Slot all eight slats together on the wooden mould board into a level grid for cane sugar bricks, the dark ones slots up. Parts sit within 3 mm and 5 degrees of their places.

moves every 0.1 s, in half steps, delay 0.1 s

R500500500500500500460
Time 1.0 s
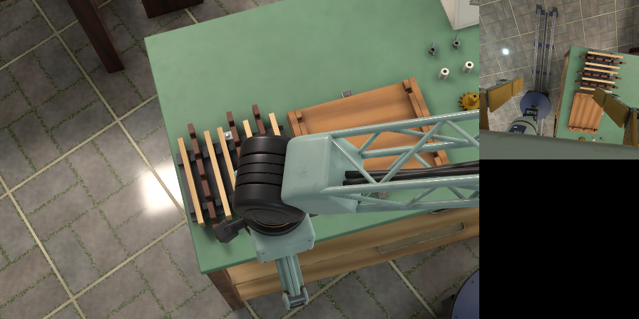C570 R498760308500600500474500597176e601619294

R499508513500508500460
R498522532500518500460
R497544559500534500460
R495564585500552500460
R493574604500562500460
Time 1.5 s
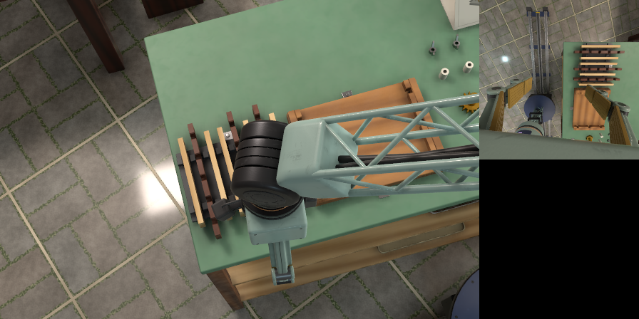C570 R498769320501600500499500600127e596622300

R494580608500564500460
R494582606501564503460
R493584604504564502460
R494586602506564502460
R493590599506564502460
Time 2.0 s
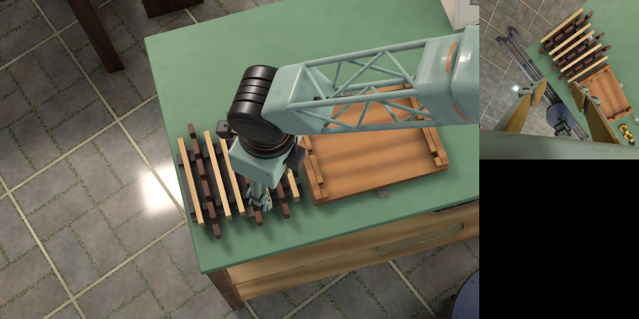C570 R496789345501600498551501586062e585631314

R495592594504564502463
R495598589504564502500
R494598576506560502500
R498594558506554502500
R498576536506540502500
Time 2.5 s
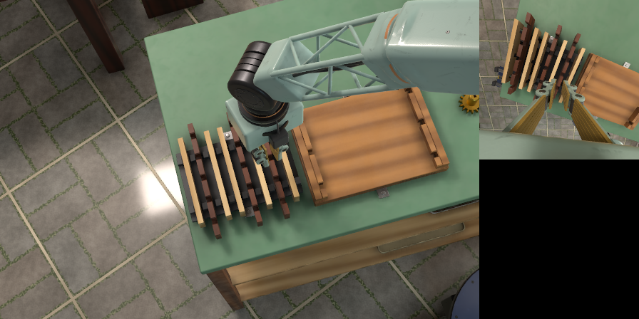C570 R495817370501600498592499538018e570650335

R499552519506526502500
R500526504505514504500
R500510500503506503500
hold
hold
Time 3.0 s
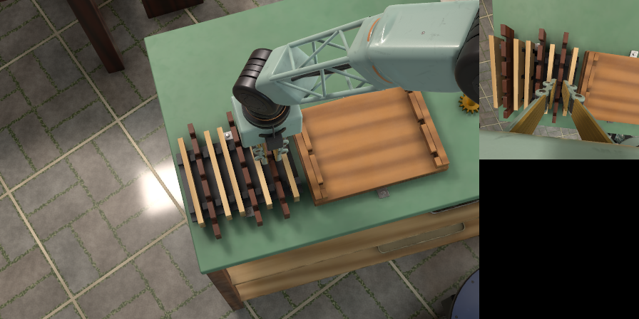C570 R495825372500600499597500525018e567654337

R501500498
R500512500
R500524500
R500524500
R500516500
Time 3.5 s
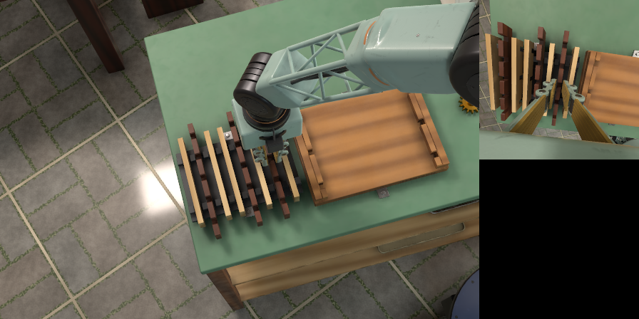C570 R495829372500600500597500526018e566656338

hold
hold
hold
R500500500500500500482
R500502500
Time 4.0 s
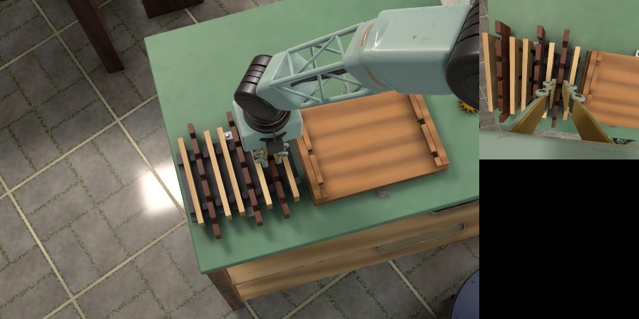C570 R495829372500600500597500526018e565657338

hold
hold
hold
hold
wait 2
R500478500
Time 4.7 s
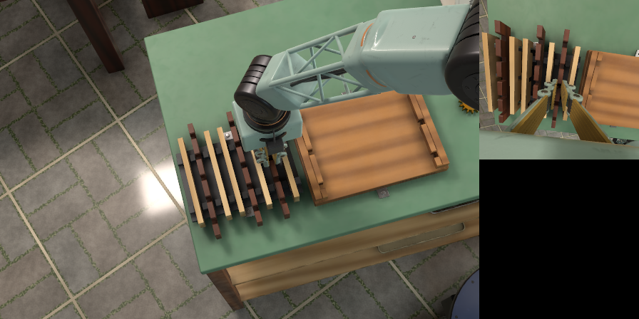C570 R495830372500600500597500526011e565657338

R502454501500498500500
R510428506500488500500
R522424514500476500500
R543444527500460500500
R562474539500448500500
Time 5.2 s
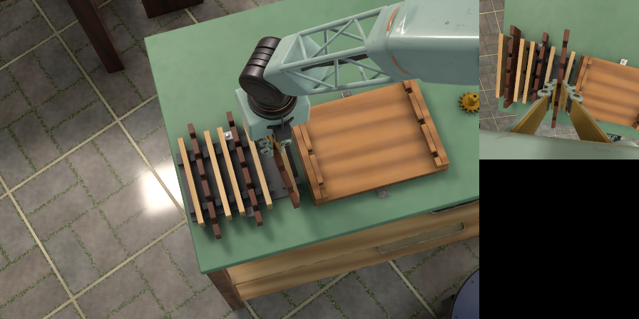C570 R498815374499600500592501538011e572649336

R569494547498442499500
R571496547499440497500
R570498545501440498500
R570502545503440499500
R572500545503438499500
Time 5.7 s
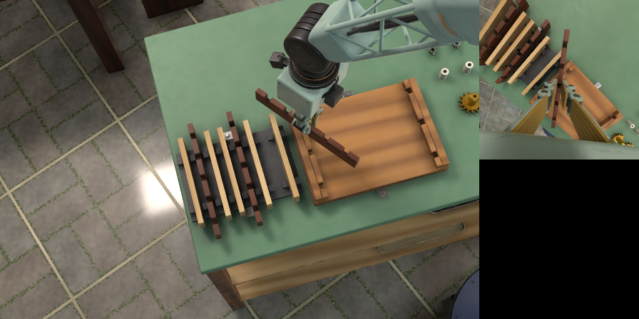C570 R519813388497600499553502585011e587641344

R572498545503438499500
R570500545503440499500
R570504545503440499500
R568514544503440499500
R559520540503444499500
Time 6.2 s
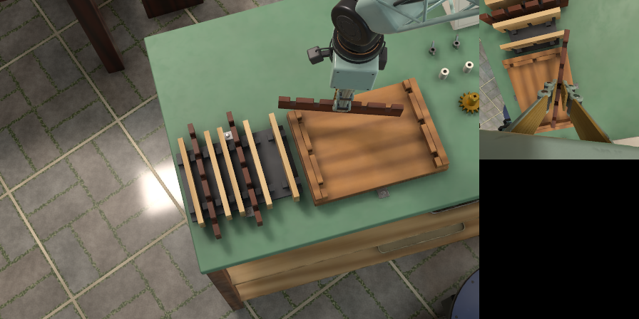C570 R538814400496600499497501600011e597638352

R541526526503458499500
R522524514503472499500
R508516506503486499500
R502506501
R501498498501500498500
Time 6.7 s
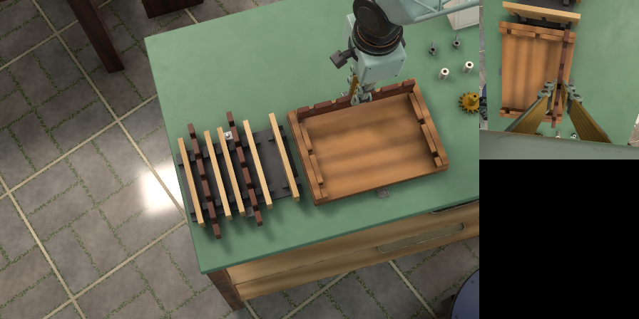C570 R544819404496600499474500597011e598640357

hold
hold
R500502500
R500506500
R500508500
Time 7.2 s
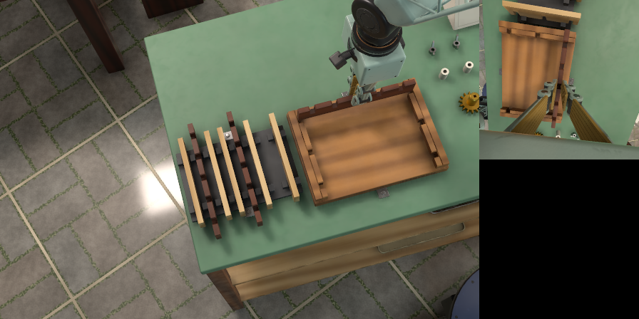C570 R544820404497600499474500597011e598640357

R502508501
R504508502
R504510502
R500510500501500498500
R498510499502500496500
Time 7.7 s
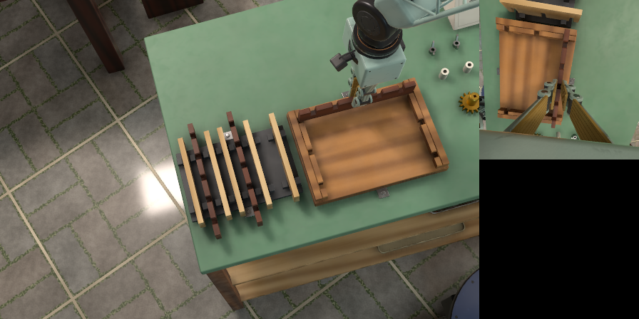C570 R544823404497600499474500597011e597642358

R496510498502500494500
R496512498
R498512499
R500510500
R500508500500500500500
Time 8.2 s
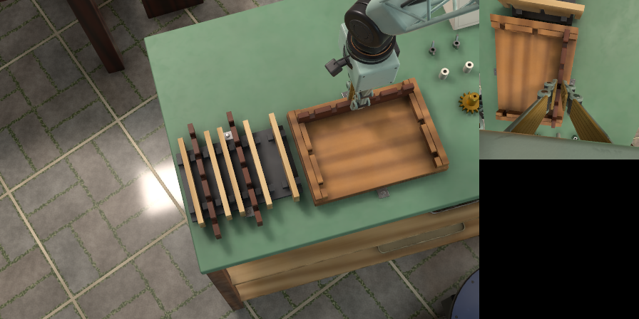C570 R544826404500600500474500597011e594644358

hold
hold
R500500500500500500510
R500498500500500500507
hold
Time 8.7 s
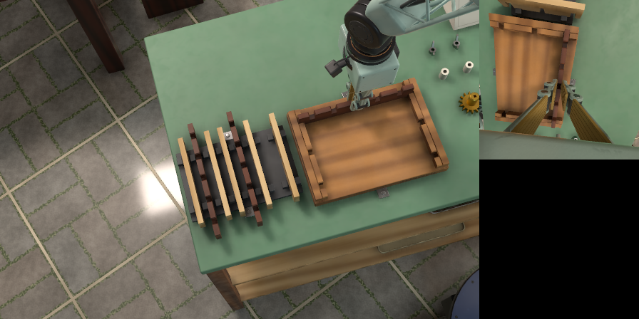C570 R544826404500600500474500597021e594644359

hold
hold
hold
hold
hold
R500480500
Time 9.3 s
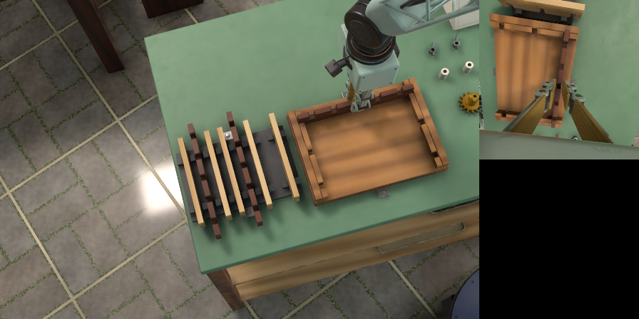C570 R544826404500600500474500597019e594644359

R494462498500504500500
R470450483500524500500
R441456469500544500500
R419472455501556498500
R411490449498558499500
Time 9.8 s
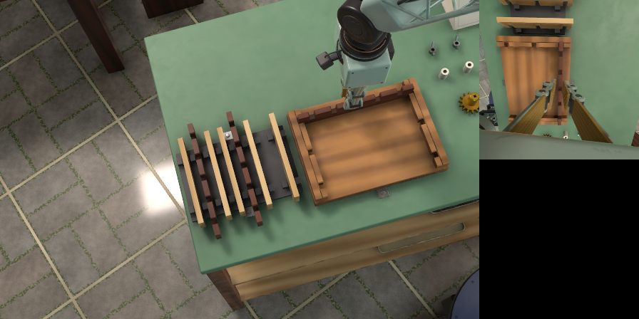C570 R537817400499600500491500600019e594640352

R406502450498558499500
R408502450499558502500
R407502448499560502500
R409504449499560502500
R407502448498558504500
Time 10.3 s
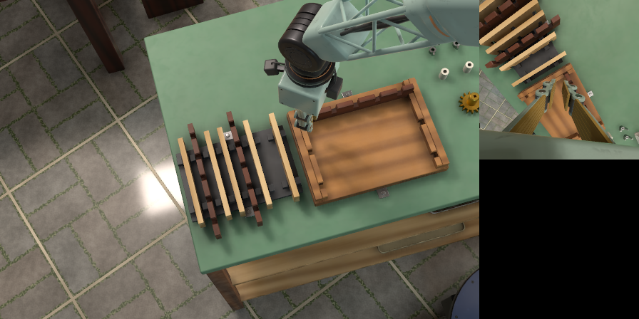C570 R510815385502600501551499586019e578646341

R409502449498558504500
R408504450500558504500
R411510449500558504500
R425526456498552504500
R441540469498544504500
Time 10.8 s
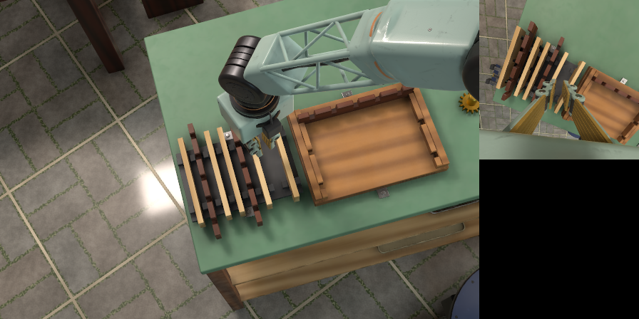C570 R488816373502600501586498551019e567653335

R464542483498534504500
R486532492500522504500
R498518499
R500506500
hold
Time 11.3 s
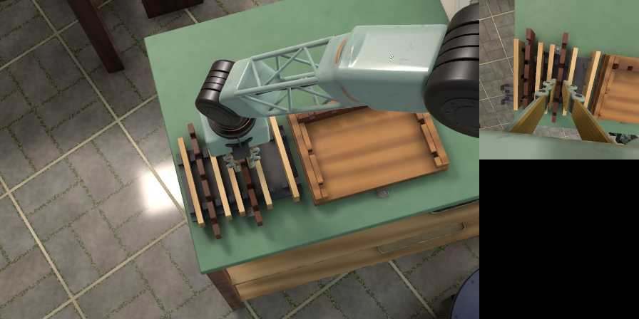C570 R480824368501600501597499526019e560661333

hold
R500514500
R500526500
R500528500
R500516500
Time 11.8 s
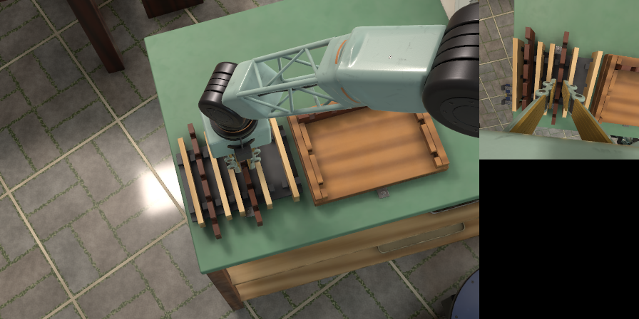C570 R480827368500600500597500526019e559662334

R500506500
R500502500
R500500500500502500481
R500500500
hold
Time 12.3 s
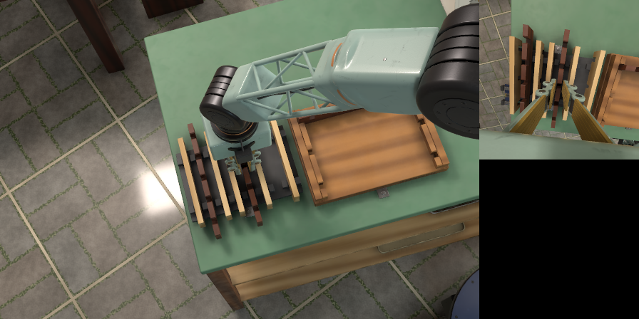C570 R480830368500600500597500525016e558663334

hold
hold
hold
R500478500
R502452501500498500500
R512420503500488500500
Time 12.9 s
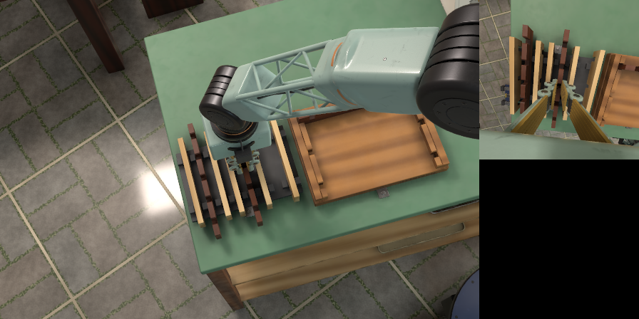C570 R480827368500600500597500526011e560660333

R526408506498474499500
R559426514498458499500
R589460520498444499500
R605486524498438499500
R609494524501438498500
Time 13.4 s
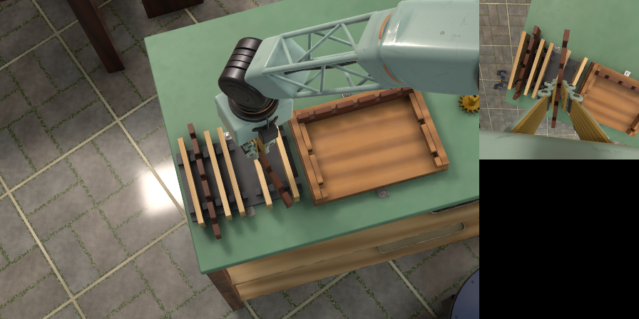C570 R494810371498600500581502559011e576644334

R607500525501438498500
R607500525500438496500
R607500525500438496500
R609500524502438496500
R609502524503438499500
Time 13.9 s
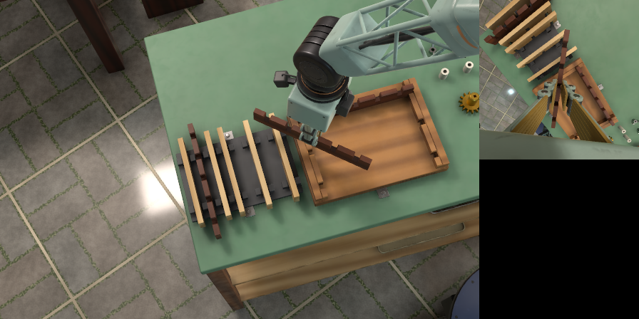C570 R520809377496600499540502592011e589636337

R605508524503440499500
R594526520502444496500
R575540517502448496500
R547544511502460496500
R522534505502476496500
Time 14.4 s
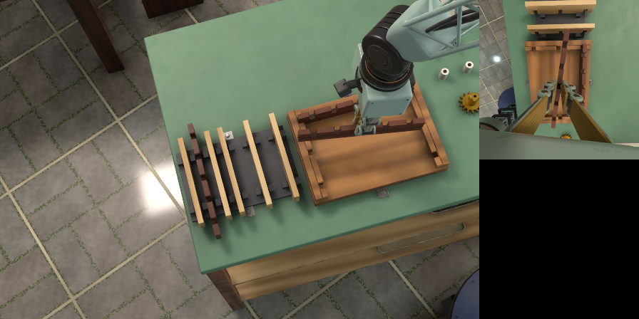C570 R548816384495600499482500598011e601632345

R504518500502490496500
R500506500
R500500500
hold
hold
R500504500500498500500
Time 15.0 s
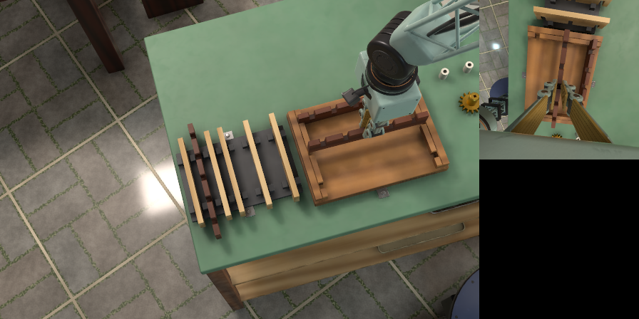C570 R549819384497600499475500597011e599634346

R500510500
R502512501
R506510502
R504508502
R500510500501500498500
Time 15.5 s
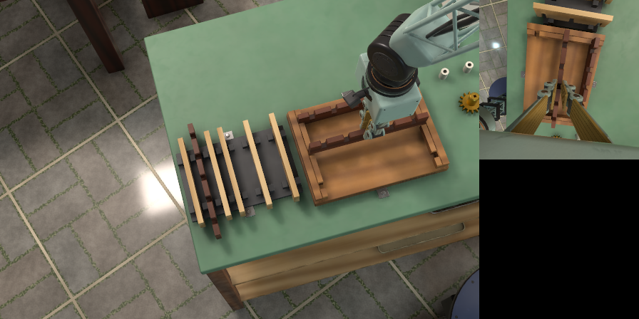C570 R550822384497600499474500596011e598635347

R498510499502500494500
R498512499502500494500
R498512499
R498510499
R498510499500500500500
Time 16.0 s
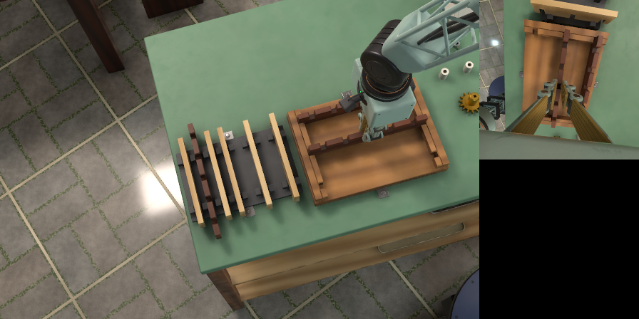C570 R549825384500600500474500597011e595637348

R500508500
hold
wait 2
R500500500500500500510
R500498500500500500507
hold
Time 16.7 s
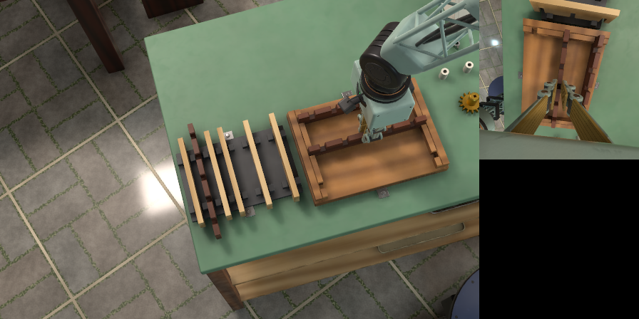C570 R549826384500600500474500597011e594638349

hold
hold
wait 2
R500476500500502500500
R492454499500506500500
R451448488500526500500
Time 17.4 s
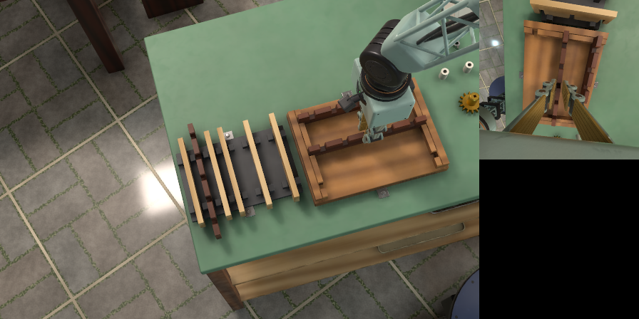C570 R549821384500600500476500597019e597635346

R405462478498546499500
R379480469499556497500
R373492466500560500500
R369504467499560502500
R368504468499560502500
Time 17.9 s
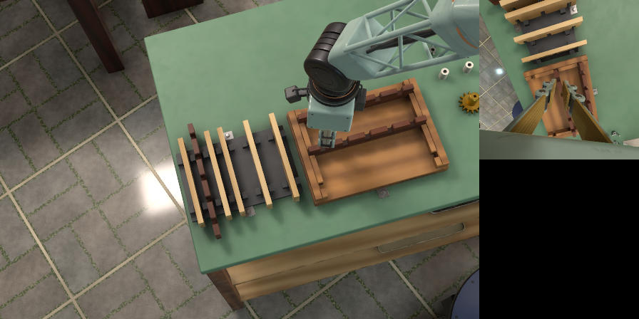C570 R519815376501600500526499597019e583640338

R368502468500558504500
R369502467500558504500
R369502467500560504500
R369506467500560504500
R369506467500558504500
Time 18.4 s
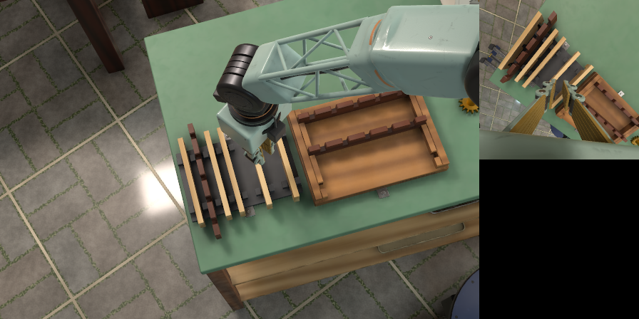C570 R487815369502600500570498572019e568651333

R372508468500556506500
R388524472500552506500
R412540478501546507500
R445546486501534507500
R476538494500520506500
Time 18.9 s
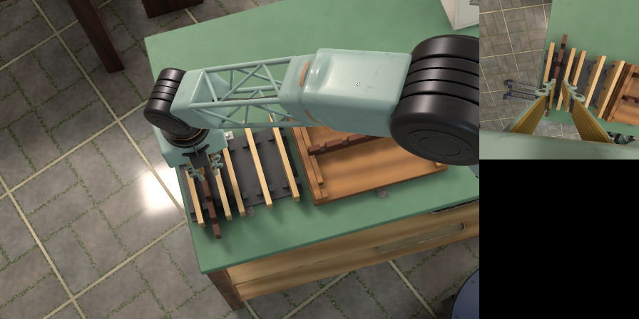C570 R458820361502600500595498531019e551669329

R494522500500510506500
hold
hold
hold
R500516500
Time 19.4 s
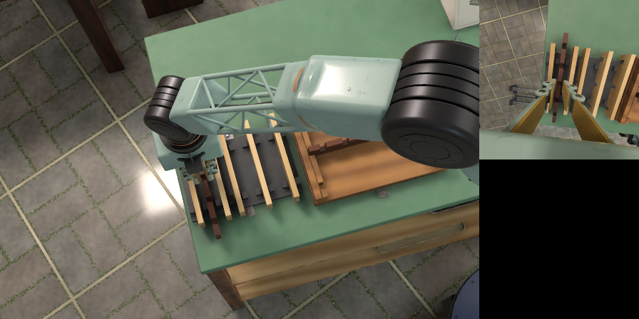C570 R457824361500600500597500525019e549672329

R500526500
R500528500
R500518500
hold
hold
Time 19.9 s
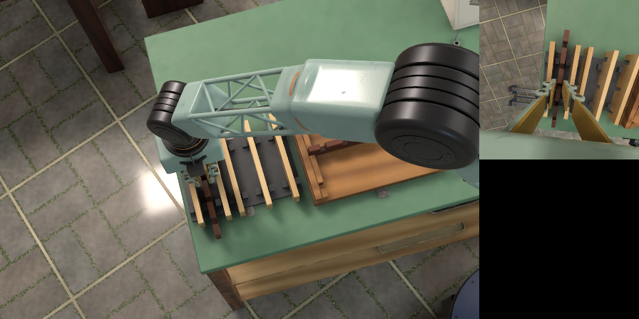C570 R457830361500600500597500525019e547675330

R501498498500500500481
R500500500
R500502500
hold
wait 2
R500478500
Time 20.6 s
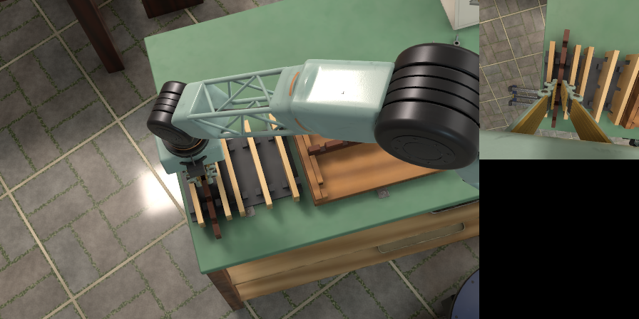C570 R457829361500600500597500525011e547675329

R502452501500498500500
R515418500500488500500
R534404501500478500500
R573424502500464500500
R610460503499450497500
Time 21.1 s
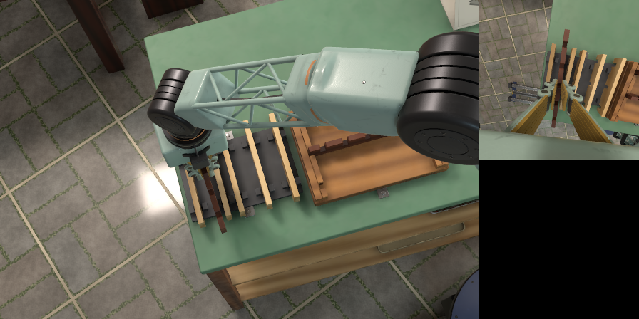C570 R462812361498600501593501537011e558659327

R628488506499446497500
R632494506499446497500
R631498503500444496500
R631500503500444494500
R630498505500444494500
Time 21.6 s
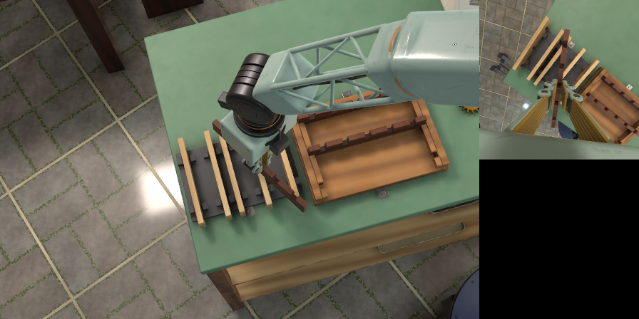C570 R496809362496600500562502578011e578640328

R630500505500444496500
R630500505500446496500
R631500503500446496500
R633502504500444496500
R626508505502446496500
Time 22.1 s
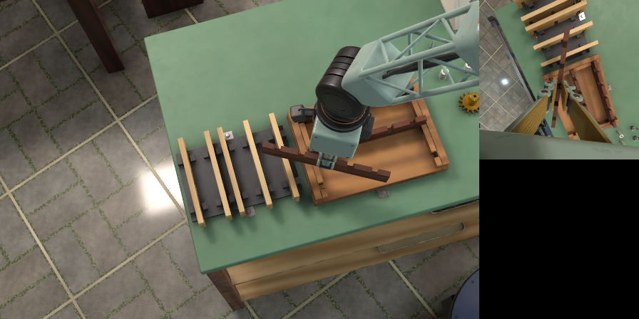C570 R528809363495600500520501598011e594630329

R609526504502450494500
R584542501500458494500
R549544501500470494500
R522534500502480496500
R506520500
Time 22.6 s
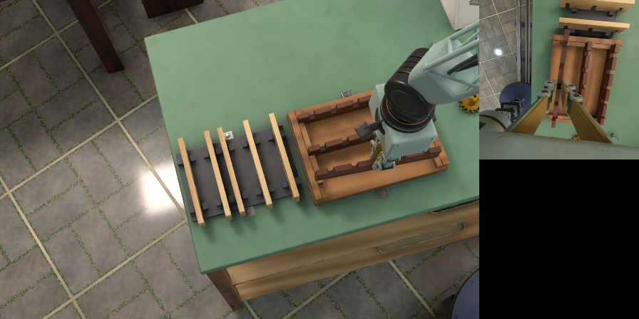C570 R553817364495600499478500598011e602627335

R502506501501498498500
R500498500
hold
hold
R500504500
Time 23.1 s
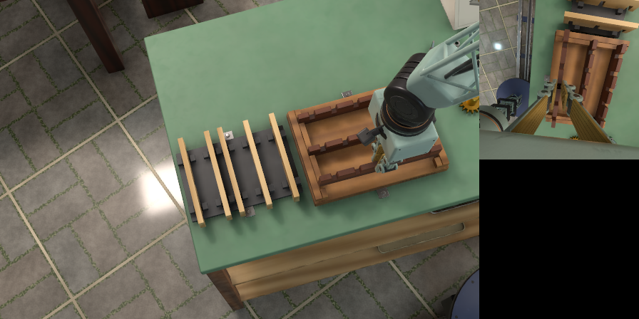C570 R554819364497600499474500597011e600629336

R502508501
R504512502
R504510502
R504510502
R502510501501500498500
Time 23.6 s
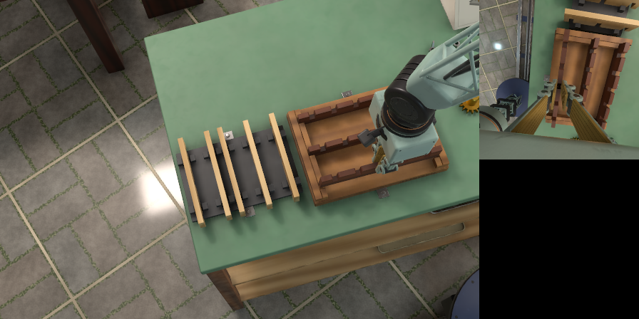C570 R555822364497600499474500597011e598630337

R498510499502500496500
R496510498502500494500
R498512499
R498510499
R500510500500500500500
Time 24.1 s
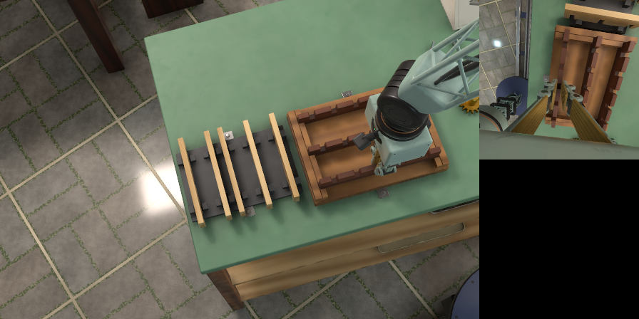C570 R554824364500600500474500597011e595632337

R500508500
R500506500
hold
hold
R500500500500500500510
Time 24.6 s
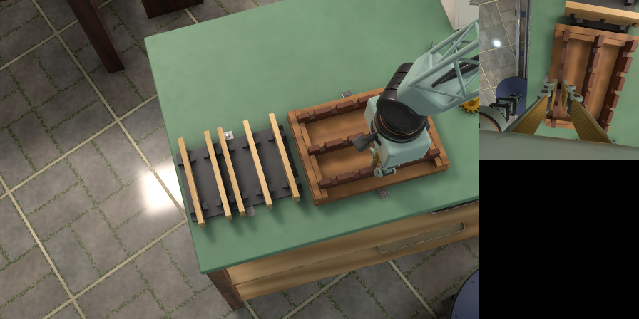C570 R554826364500600500474500597011e594633338

R500500500498500499507
hold
R500500500500500500500
hold
hold
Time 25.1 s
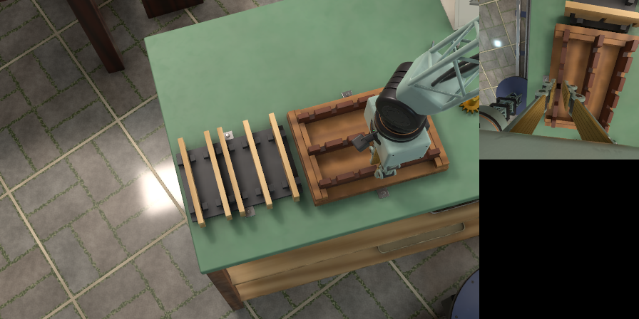C570 R554826364500600500474500597019e594633338

hold
hold
R500476500
R493454501500506500500
R468450508500530500500
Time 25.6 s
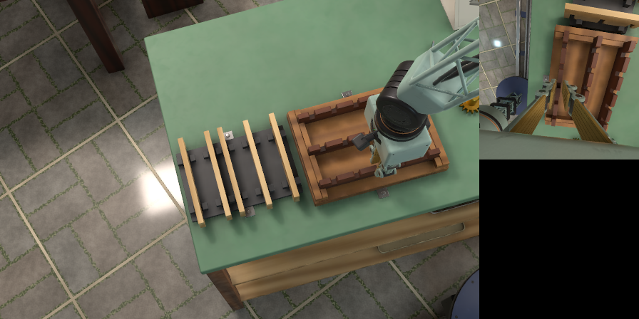C570 R554821364500600500476500597019e597630336

R438462519500554500500
R419480527498564499500
R415492527498566499500
R412502528500566500500
R410502527502564501500
